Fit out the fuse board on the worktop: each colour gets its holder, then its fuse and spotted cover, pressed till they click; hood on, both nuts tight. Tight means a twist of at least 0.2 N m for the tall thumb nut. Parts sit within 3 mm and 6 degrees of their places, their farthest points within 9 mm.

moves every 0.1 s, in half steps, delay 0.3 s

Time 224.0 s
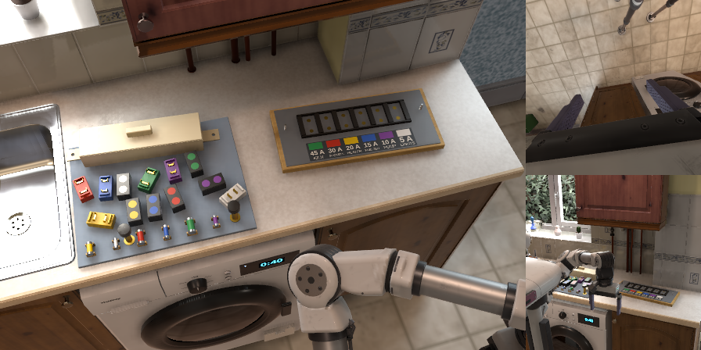C558 R602752319499600501405500469110e520719344

hold
B503500500
B511498500
B523496500
B534494500
B544493500
B552492500
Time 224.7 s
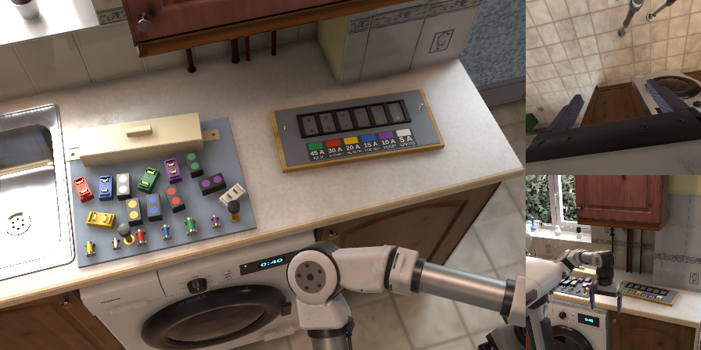C558 R602751322499600501405500469110e519719346

B558491499
B562490499
B564490500
B565490500
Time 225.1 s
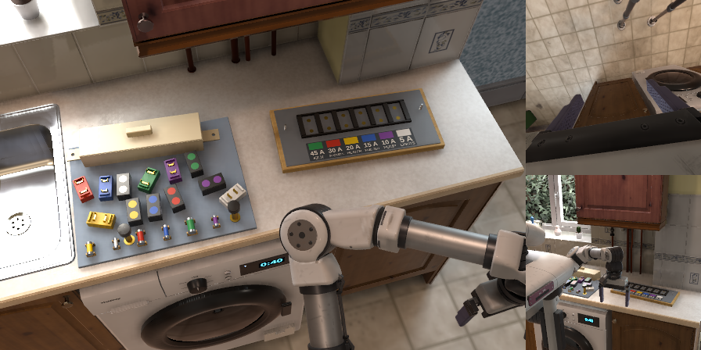C558 R599751342499600501405500469110e517719364

B563490500
B559490499
B553491499
B546493500
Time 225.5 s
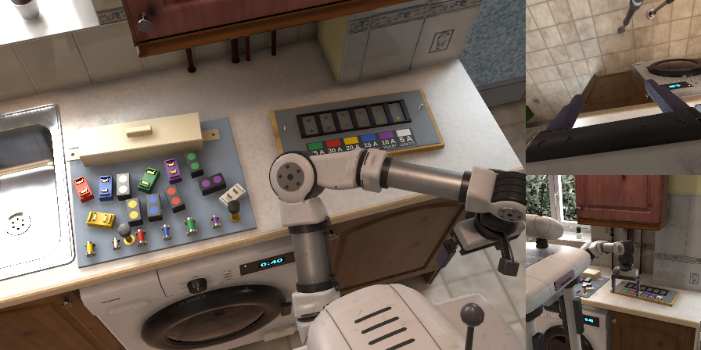C558 R594752371500600501405500469110e513719392

B537494500
B527496500
B516497500
hold
